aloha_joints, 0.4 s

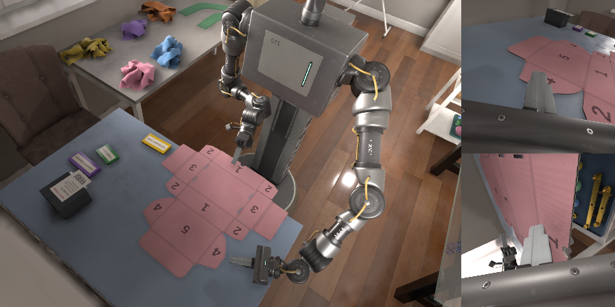R joints -10 10 -75 121 73 -32 -114, 325 -29 30, 83 21 -51, -50 -13 -86, 0. L joints 52 35 -96 50 20 46 -110, 661 213 46, 44 -88 -17, -90 -44 0, 0. Torso joints 762. Base. Camera 961 304 1016, -53 -30 -79, -60 79 10
[0.916, 0.603, -1.678, 0.874, 0.340, 0.801, -1.917, 0.00, -0.175, 0.174, -1.316, 2.109, 1.266, -0.553, -1.985, 0.00, 0.762, 0.000, 0.000, 0.000]

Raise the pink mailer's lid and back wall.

[0.917, 0.603, -1.679, 0.875, 0.339, 0.799, -1.917, 0.00, -0.203, 0.151, -1.271, 2.052, 1.202, -0.523, -1.931, 0.00, 0.762, 0.000, 0.000, 0.000]
